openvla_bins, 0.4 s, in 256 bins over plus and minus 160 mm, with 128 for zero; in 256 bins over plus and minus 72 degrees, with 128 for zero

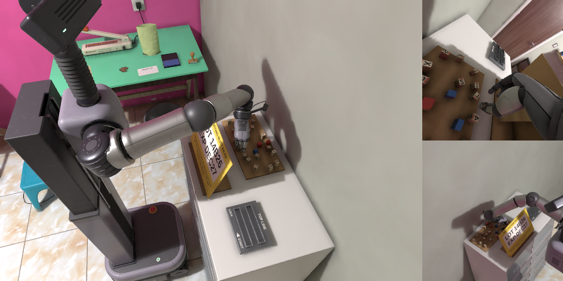R 122 23 1057, 2 65 76, -12 76 -64, 13, tips 13 21 104, 13 57 106, 5 37 62, -9 34 55. Base. Camera 899, -2 -65 -76

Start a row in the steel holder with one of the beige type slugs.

128 132 133 128 128 128 41 128 128 128 128 128 128 128 128 128 128 128 128 128 128 128
